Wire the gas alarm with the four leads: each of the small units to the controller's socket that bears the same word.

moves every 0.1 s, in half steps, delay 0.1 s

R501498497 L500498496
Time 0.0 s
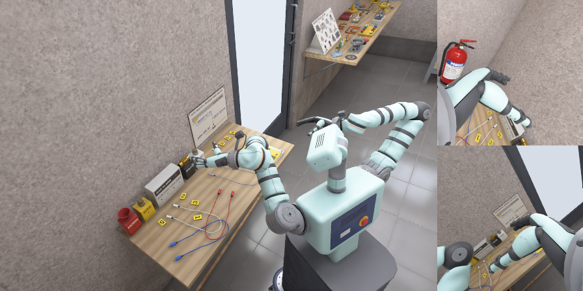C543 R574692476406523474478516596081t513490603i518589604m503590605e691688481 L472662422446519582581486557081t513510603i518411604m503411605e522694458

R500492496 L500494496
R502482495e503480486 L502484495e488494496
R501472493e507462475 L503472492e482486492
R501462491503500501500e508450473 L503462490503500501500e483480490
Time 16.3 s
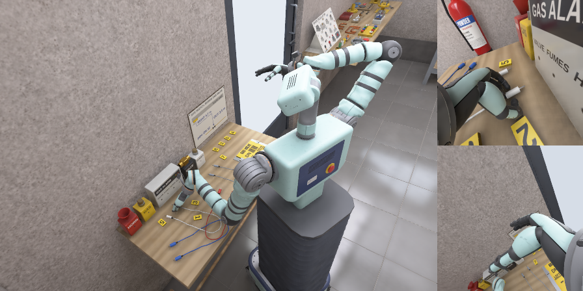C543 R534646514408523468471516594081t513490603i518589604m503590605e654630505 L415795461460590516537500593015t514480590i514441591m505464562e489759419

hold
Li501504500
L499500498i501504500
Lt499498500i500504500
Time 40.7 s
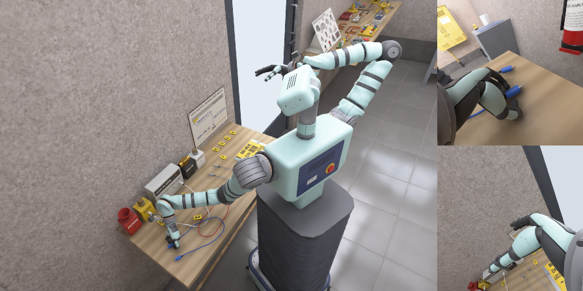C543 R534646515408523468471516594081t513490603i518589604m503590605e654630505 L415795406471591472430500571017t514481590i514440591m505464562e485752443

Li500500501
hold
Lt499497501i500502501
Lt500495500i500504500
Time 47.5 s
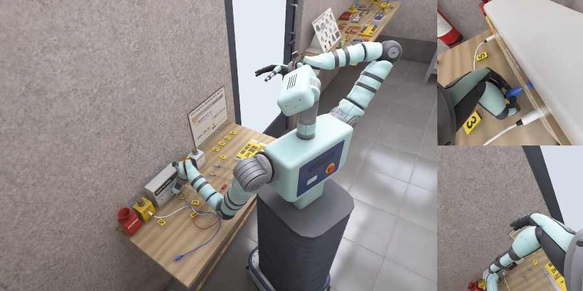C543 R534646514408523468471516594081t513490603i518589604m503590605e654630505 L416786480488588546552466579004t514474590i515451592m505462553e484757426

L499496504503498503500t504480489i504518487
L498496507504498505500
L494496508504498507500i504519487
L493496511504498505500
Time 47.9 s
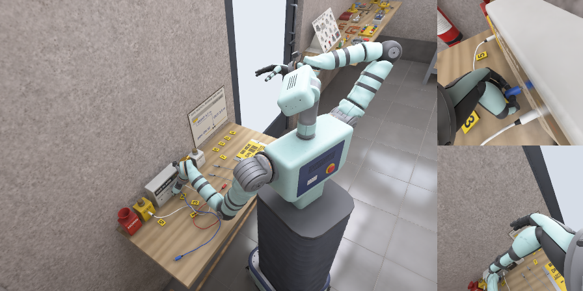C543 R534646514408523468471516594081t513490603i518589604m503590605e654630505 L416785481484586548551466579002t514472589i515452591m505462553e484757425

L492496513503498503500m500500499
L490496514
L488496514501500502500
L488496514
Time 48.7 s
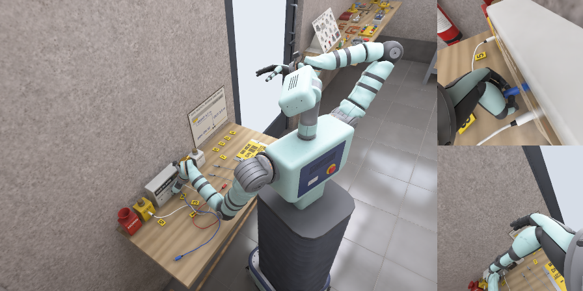C543 R535646513408523468471516594081t513490603i518589604m503590605e654630505 L415785482481585549551466579001t513471589i515451592m506462553e483757425

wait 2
L490498514t505481488i505522484
L492498515t505480488
L492496515
Li505522483
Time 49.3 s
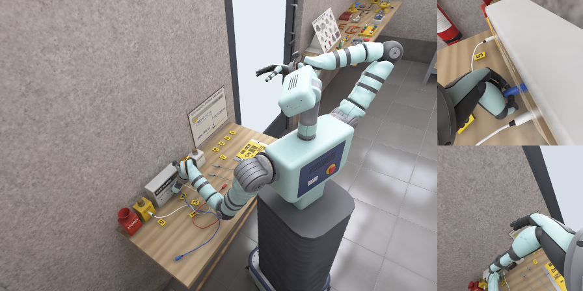C543 R535646514408523468471516594081t513490603i518589604m503590605e654630505 L415785482481585549551466579001t513470588i515451592m506462553e483757426

L495494512
hold
L495492512
hold
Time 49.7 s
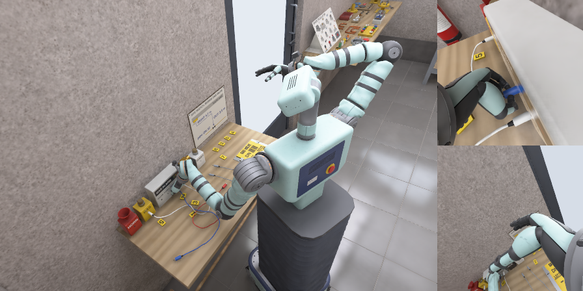C543 R534646514408523468471516594081t513490603i518589604m503590605e654630505 L414785483481585549551466579001t512470588i515450592m506462553e483757426

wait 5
L499494504t503490495i503513493
L504496499502500499500t500499500i500501500
L504496499t500501500i500499500
Lt499501500
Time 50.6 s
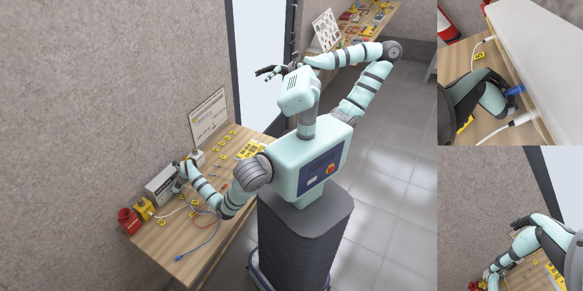C543 R534646514408523468471516594081t513490603i518589604m503590605e654630505 L415785483481584550551465579003t512471589i515449593m506462553e484757426

Lt500502499i500499499
L502494499t500503500i500499499
L504476499498502501500t500509501i499492499m500501504
L507456496498500501500t501509502i499490498m500500505
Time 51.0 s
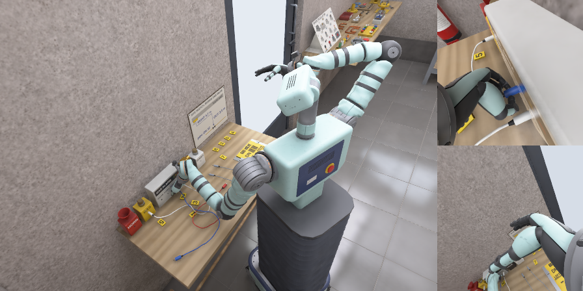C543 R534646514408523468471516594081t513490603i518589604m503590605e654630505 L415784483482585550551465579007t512474589i514446593m506462553e484757426

L523436486496490501500t501506501i499492498m500500505e521502527
L536424469493480504500i500498500m500500505
L542436442491472505500m500500504
L543458419489466504500t501501501i500502501m500501504
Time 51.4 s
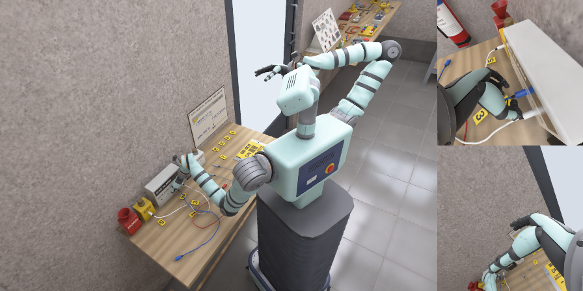C543 R534646515408523468471516594081t513490603i518589604m503590605e654630505 L419772479477586546546468583018t513481590i514437591m506463558e489758431

L537478404488464502500
L528490397488464502500i500501500e536512482
L521496395485466500500e521512466
L518500393485466500500e518510465
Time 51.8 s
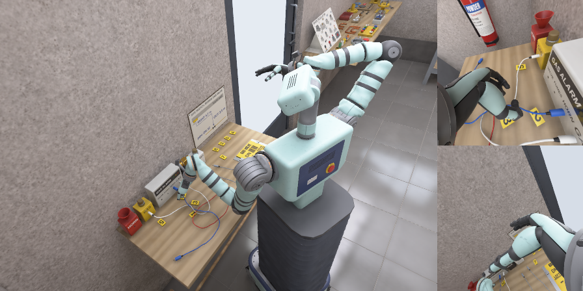C543 R534646515408523468471516594081t513490603i518589604m503590605e654630505 L427767459465588532523475594018t514482591i514439592m506464562e501760432

L518502393487464500500e523506474
L519500395487464500500
L519500395487466498500
L519500395487466498500
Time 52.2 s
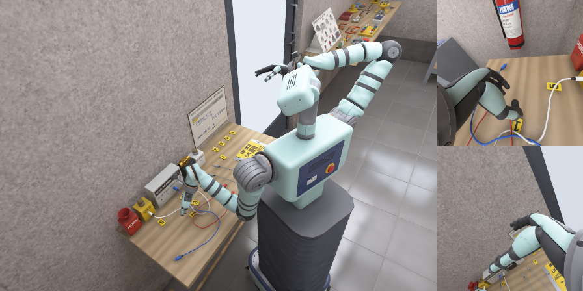C543 R534646514408523468471516594081t513490603i518589604m503590605e654630505 L431767435459590514498484599017t514482591i514440592m506464562e506762425

L516502394487464498500
L515506396488464495500
L512516406490468495500
L505526418491472497500
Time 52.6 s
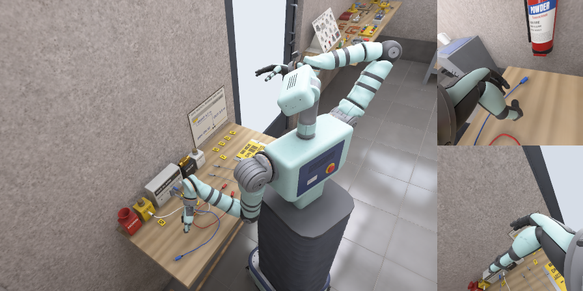C543 R534646514408523468471516594081t513490603i518589604m503590605e654630505 L435769409461592494469493595017t514482591i514440592m506464562e509763422

L499536444491476497500
L494540468493482498500
L493532485496490499500
L496518495
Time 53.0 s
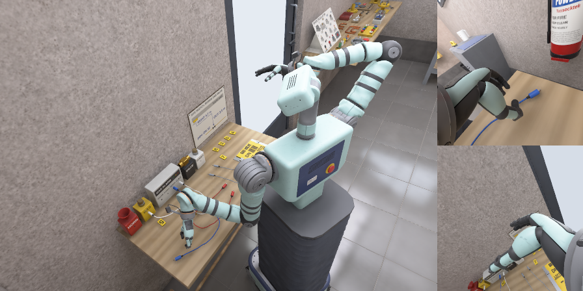C543 R534646514408523468471516594081t513490603i518589604m503590605e654630505 L435776398464592483455499589017t514482591i514440592m506464562e508763419

L500508500500500500500
hold
L500498500
hold
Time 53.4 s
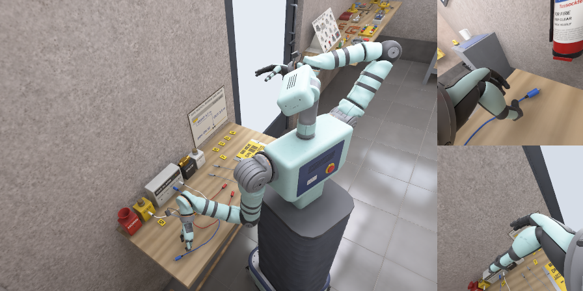C543 R534646514408523468471516594081t513490603i518589604m503590605e654630505 L434779398465592482454500589017t514482591i514440592m506464562e508763419

hold
L491508492
L480520483
L473528475e484500484
L470534472e484500490
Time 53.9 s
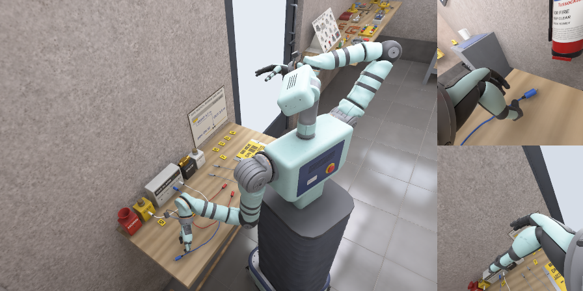C543 R534646514408523468471516594081t513490603i518589604m503590605e654630505 L432782396465592482454500589017t514482591i514440592m506464562e507763417

L476536476500502500500e490500495
L484536484e497500497
L494530494e501500497
L499524498e504500499
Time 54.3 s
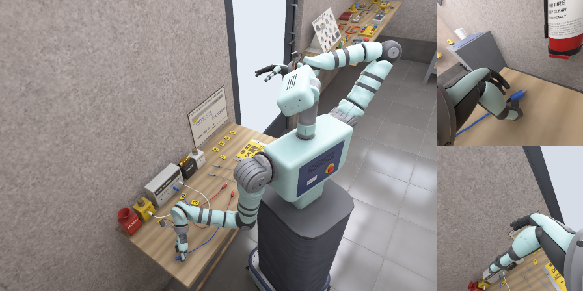C543 R534646514408523468471516594081t513490603i518589604m503590605e654630505 L426791391465592482455500589017t514482591i514440592m506464562e504763415

L500516500e504500499
L500508500
hold
L500502500
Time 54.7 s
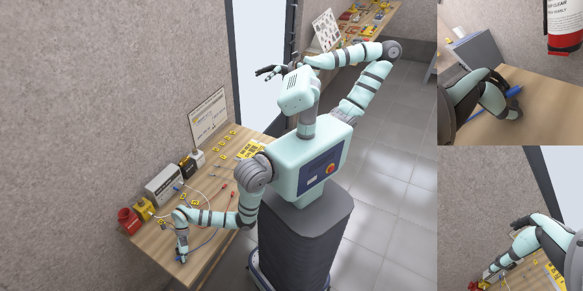C543 R534646514408523468471516594081t513490603i518589604m503590605e654630505 L426794391465592482455500589017t514482591i514440591m506464562e504763415

hold
hold
Lt499500500
Lm499499501
hold
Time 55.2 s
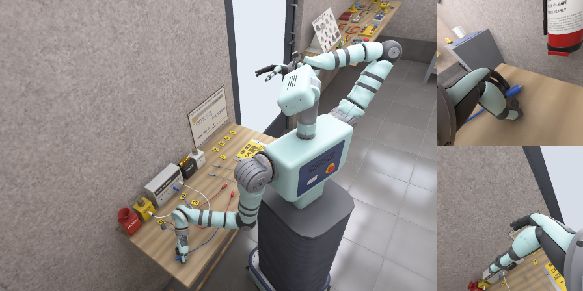C543 R534646514408523468471516594081t513490603i518589604m503590605e654630505 L426795391465592482455500589017t514482590i514440591m505464562e504763415

Lt500495500i500505500
hold
Lm501500500
Li501505500
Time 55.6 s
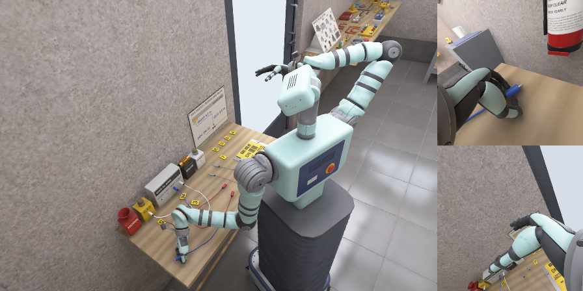C543 R534646514408523468471516594081t513490603i518589604m503590605e654630505 L426795391465592482455500589012t515478590i514444591m505463562e504763415

Lt500498500
Lt500498500i501504500
Lt500497500i500505500
Lt500497500i500499500
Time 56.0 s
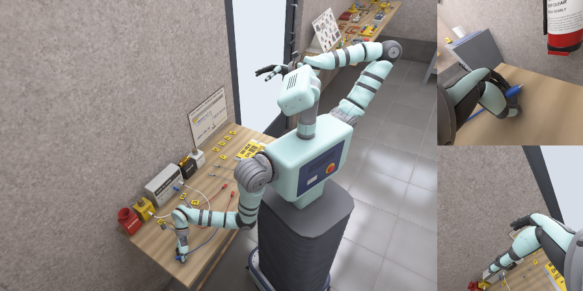C543 R534646514408523468471516594081t513490603i518589604m503590605e654630505 L426795391465592482455500589008t515476590i515448591m506463562e504763415

Lt499497500
Lt500497500
Lt499497500
Lt499497500
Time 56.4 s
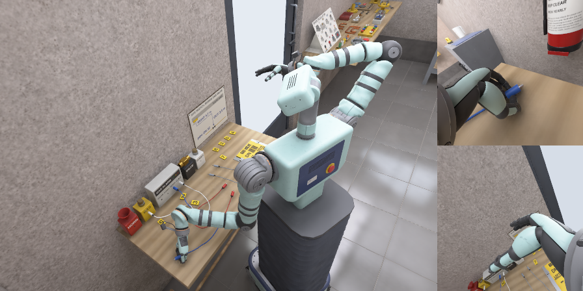C543 R534646514408523468471516594081t513490603i518589604m503590605e654630505 L426795391465592482455500589006t515473590i515447591m506463562e504763415

Lt499501500i499500500
Lt500499499i500503499m500500499
Lt500496498i501506498m500500497
Lt500494498i501507498
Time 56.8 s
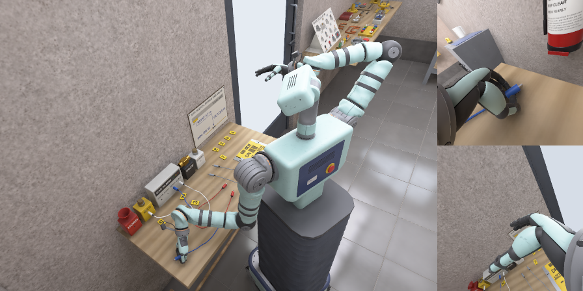C543 R534646514408523468471516594081t513490603i518589604m503590605e654630505 L426795391465592482455500589004t515473589i515448591m506463561e504763415

L502494499i501505498m500500497
L502482499t500494498i500505498m500500497
L498464501500504500500t500496499i500503499
L496446501503512501500t500498500i500502500m500500497
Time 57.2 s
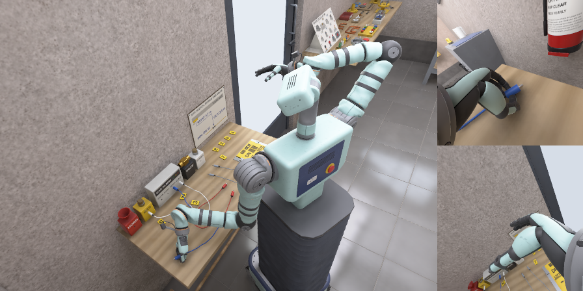C543 R534646514408523468471516594081t513490603i518589604m503590605e654630505 L426791391465592483456500590003t515472590i515449591m506463557e504763416

L494432502503522501500
L490424503504530501500m500500498e496500482
L483422507504534499500t501497498i501504498e485498480
L475426512504536499500t501496498m500499498e473496488
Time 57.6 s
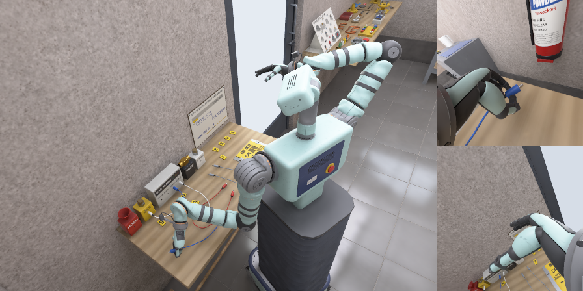C543 R534646514408523468471516594081t513490603i518589604m503590605e654630505 L424777392462592492473497596004t515472590i515449592m506463555e504763414

L461438521506536498500t501495498i501505498e462494491
L447458530506536498500i501505498e452492488
L438478535506536498500t501494497i501506497m500500499e451490484
L432494538506536498500e453486477
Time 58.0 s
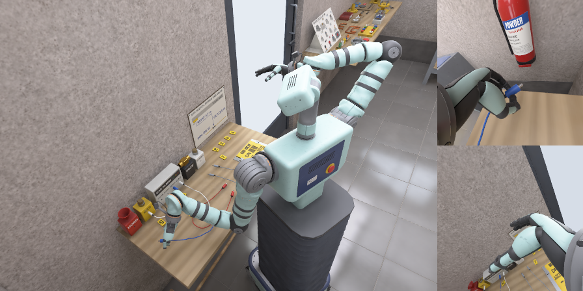C543 R534646514408523468471516594081t513490603i518589604m503590605e654630505 L412766399464593508504493600003t515472590i515449591m506462553e493761411

L432506538506536498500t501493497i501507497e457484470
L434516538506536498500e461482464
L438526537506534498500e464482461
L444532535506534498500e468480458
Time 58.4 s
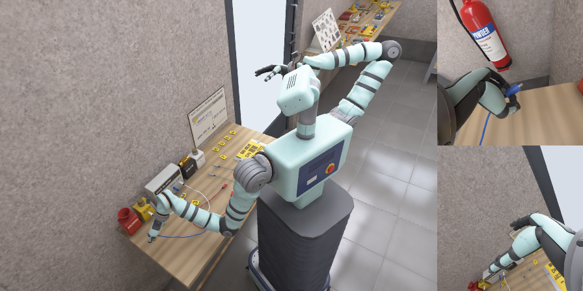C543 R534646514408523468471516594081t513490603i518589604m503590605e654630505 L397770408470593520530489595003t515471590i515449591m506462553e484757404

L452538532506534498500
L459540528504530499500
L465538522504526499500
L474534517504522499500
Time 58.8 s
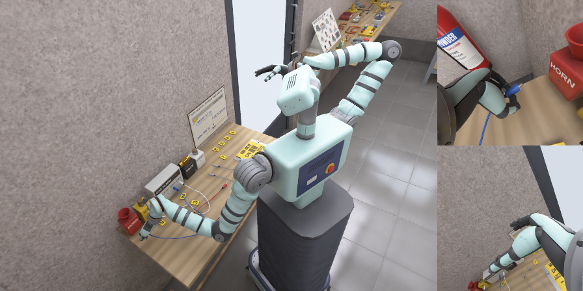C543 R534646514408523468471516594081t513490603i518589604m503590605e654630505 L389778414477593528549487586003t515471590i515449591m506462553e479754398

L480530515504518499500
L483524512502512499500
L488518510500506500500
L494512506t500495498i501505497
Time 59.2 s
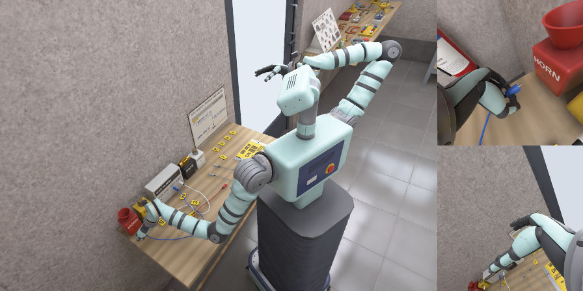C543 R534646514408523468471516594081t513490603i518589604m503590605e654630505 L384784417482593531559485579003t515471590i515449591m506462553e475751396

L496506506t500497499i501503498
L499500503t500498500i501503499m500500501
hold
Lt500497499i500503499m500500502
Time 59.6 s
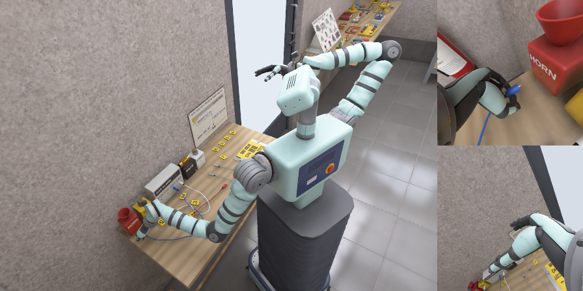C543 R534646514408523468471516594081t513490603i518589604m503590605e654630505 L383786418482593531559485579004t515472590i516449591m506462553e474751396

hold
hold
hold
hold
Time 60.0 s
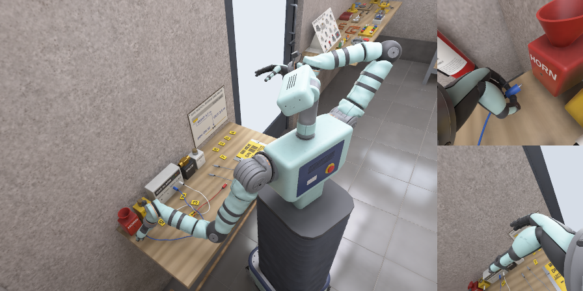C543 R534646514408523468471516594081t513490603i518589604m503590605e654630505 L383786418482593531559485579004t515472590i515449591m506462555e474751396

L503496501
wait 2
L494496508499502496500
L486494515496502493500
L483494518493502492500
L479494519493502492500
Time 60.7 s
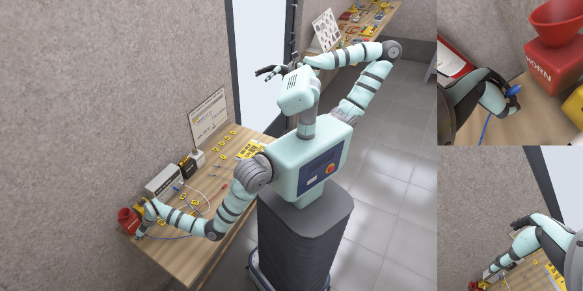C543 R534646514408523468471516594081t513490603i518589604m503590605e654630505 L381786420486594530559484579004t515472590i515449591m506462555e470749400

L478494517496502493500
L484494516497502497500
L489494512
L492494507
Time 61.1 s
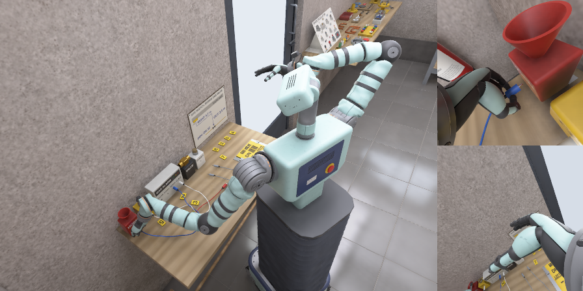C543 R534646514408523468471516594081t513490603i518589604m503590605e654630505 L377786424490596527560484579004t515472590i515449591m506462555e465746404

L493496504500500500500
L497496503
hold
Li501504498
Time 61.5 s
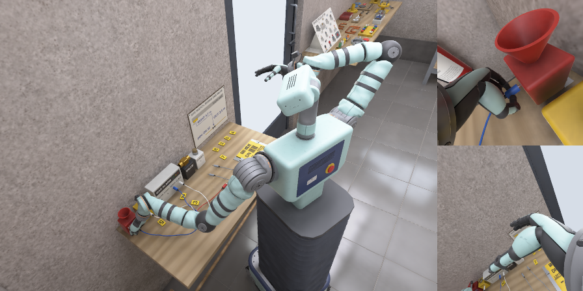C543 R534646514408523468471516594081t513490603i518589604m503590605e654630505 L375785425490596527560484579004t515472590i515449591m506462555e464745405

Lt501495498m500500499
L501498502t501494498i501505498
Lt501492496i501508496
L501496504504500505500t502485492i503514492e501500489
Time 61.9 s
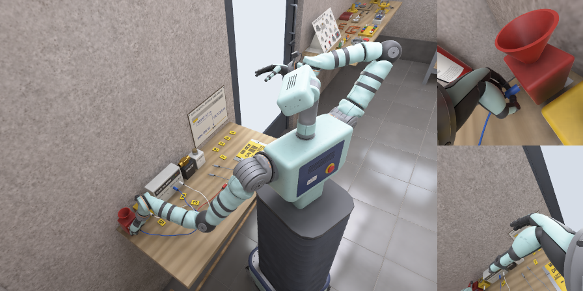C543 R534646514408523468471516594081t513490603i518589604m503590605e654630505 L375785425490596527560484579003t515472590i515449591m506462554e464745405

L502496506507498508500t503478486i505520486
L500496506507498510500
L496494508510498512500i505521485m500500499
L495494510510498512500t503480488
